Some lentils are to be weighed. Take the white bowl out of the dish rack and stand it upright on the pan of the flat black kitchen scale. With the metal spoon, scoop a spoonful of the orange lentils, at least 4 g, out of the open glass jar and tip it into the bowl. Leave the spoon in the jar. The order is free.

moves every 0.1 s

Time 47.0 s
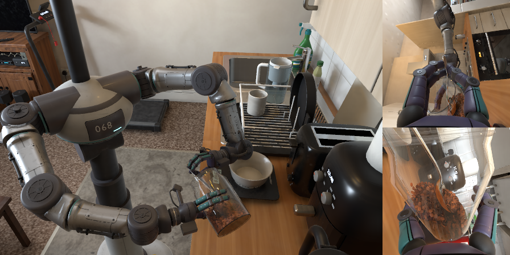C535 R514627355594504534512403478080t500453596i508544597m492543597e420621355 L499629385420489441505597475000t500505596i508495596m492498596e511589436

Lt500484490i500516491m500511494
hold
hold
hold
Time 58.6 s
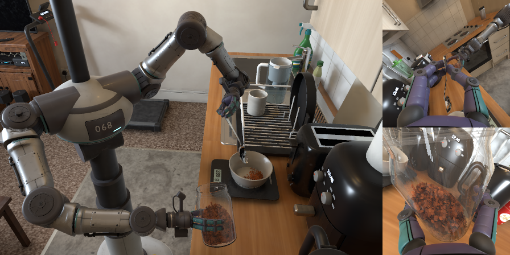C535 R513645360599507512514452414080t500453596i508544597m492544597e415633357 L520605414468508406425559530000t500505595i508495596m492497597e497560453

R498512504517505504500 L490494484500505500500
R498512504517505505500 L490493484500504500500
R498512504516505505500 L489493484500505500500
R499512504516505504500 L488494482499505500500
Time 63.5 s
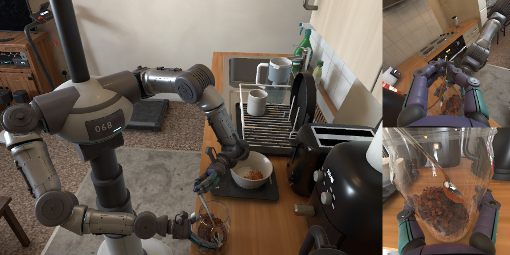C535 R512663363599517502503500400084t500451596i508547596m492546596e415643365 L503635374437509423438553557001t500506596i508494596m492494597e500586422

Rt500500501i500500501 Lt500501500m500499500
Rt500500501m500500501 Lt500501500i500500499
Rt500497499i500502500m500503500 Lt500504500i500496500m500496500
R500500500t500494496i500506497m500509497 Lt500508500i500491500m500492500
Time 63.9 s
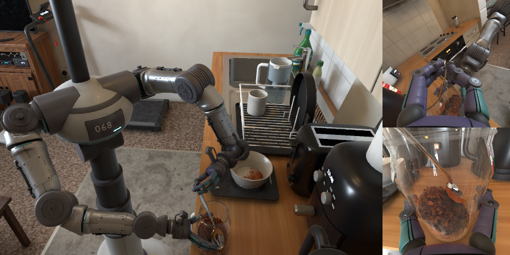C535 R511663363599517502503500400084t500448595i508550596m492549596e415643365 L502635374437509423438553557005t500509596i508492596m492492597e500586422

Rt500490493i500510494m500511494 Lt500511500i500487500m500489500
Rt500488491i500512492m500512493 Lt500512500i500487500m500488500
Rt500492494m500509494 Li500492500
Rt500496497
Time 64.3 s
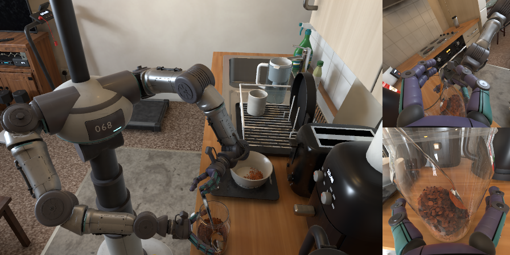C535 R512663363599517502502500400084t500438588i508561590m492560590e415643365 L503635374437509423438553557028t500520596i508480596m492481597e500586422

Rt500499500
hold
hold
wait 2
R497499500 L501499502
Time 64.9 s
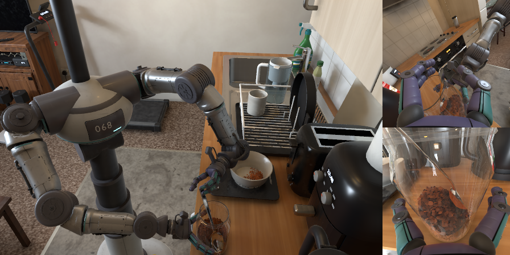C535 R512663363599517502502500400084t500437588i508563588m492563588e415643365 L503635374437509423438553557032t500522596i508479596m492479597e500586422

R493498500 L503499504
R488497500 L506499508
R483497500 L508498512
R478496500 L510494516
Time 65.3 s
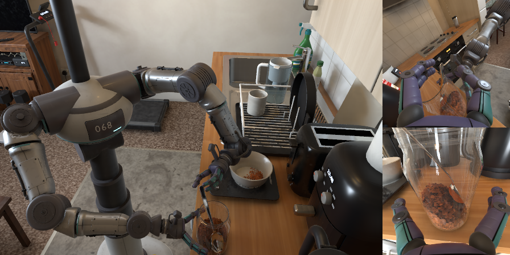C535 R508662363599517502502500400084t500437588i508563588m492563588e410644362 L505634376437509423438553557032t500522596i508479596m492479597e501586424

R475494500 L512492520
R474492500 L512489524
R473490499 L512486526
R474489500 L510486525e507488519
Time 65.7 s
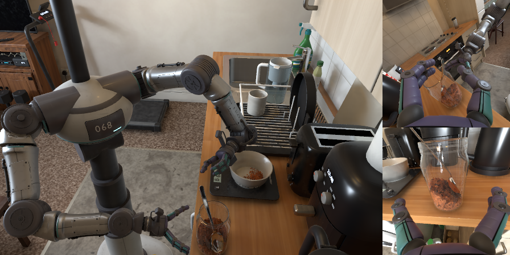C535 R495659362599517502502500400084t500437588i508563588m492563588e398644358 L510630387437509423438554557032t500522596i508479596m492479597e504582429

R477489500 L508487522e508489522
R483491500 L506490516e506492518
R489493500 L504494510e504495512
R494496500 Le502498506
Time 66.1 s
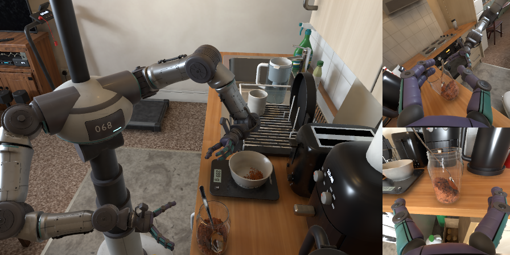C535 R488655362599517502502500400084t500437588i508563588m492563588e390643356 L513626394437509423438553557032t500522596i508479596m492479597e506578437

L500499501
R500500500
hold
hold
hold
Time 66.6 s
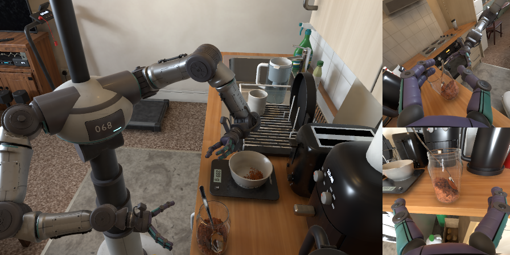C535 R487654362599517502502500400084t500437588i508563588m492563588e389643355 L513625395437509423438553557032t500522596i508479596m492479597e506578438

hold
hold
hold
hold
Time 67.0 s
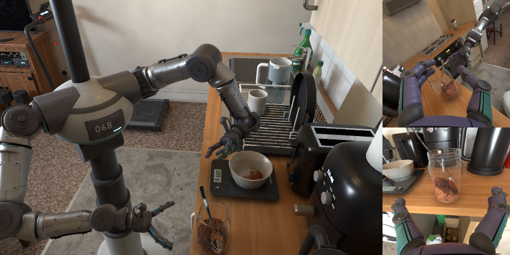C535 R487654362599517502502500400084t500437588i508563588m492563588e389643356 L513625395437509423438553557032t500522596i508479596m492479597e506578438

hold
hold
hold
hold
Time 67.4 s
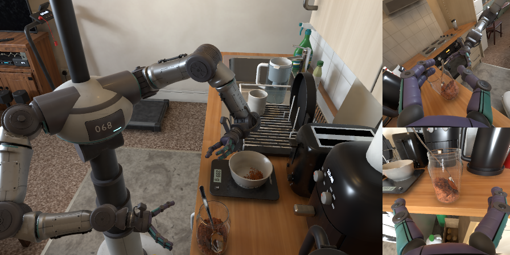C535 R487654362599517502502500400084t500437588i508563588m492563588e389643356 L513625395437509423438553557032t500522596i508479596m492479597e506578438

done
